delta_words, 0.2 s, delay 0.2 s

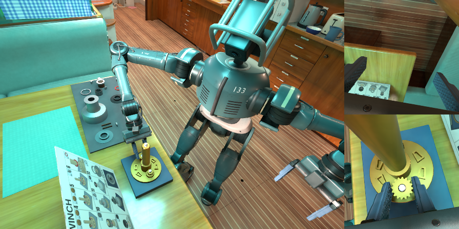R -70 693 475, 27 82 -50, -87 -1 -49, 33. L 407 519 238, -31 94 -13, 39 1 -92, 110. Base. Camera 772, 6 68 73, 100 -9 0

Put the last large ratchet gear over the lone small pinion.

R down 10 close 32 B500500500
